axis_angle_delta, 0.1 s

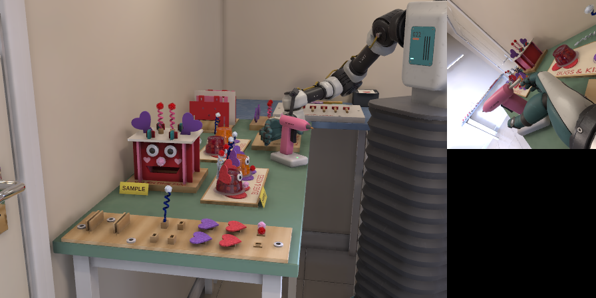R 404 -203 90, 23 97 -7, 97 -23 3, 84, tips 15 -4 124, 21 96 126, 4 96 125, -13 96 122, -28 97 106. Base. Camera 1199 1022 434, -42 -87 -27, -90 43 0

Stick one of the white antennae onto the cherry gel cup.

position: 0.6 2.8 -0.4; rotation: -0.04 -0.02 -1.00 0.6; gripper: 7.8; thumb: 0.0 0.5 0.0; index: 0.0 -0.3 0.0; middle: 0.0 -0.3 0.0; ring: 0.0 -0.3 0.0; little: 0.0 -0.2 0.1
base: 0.0 0.0 0.0
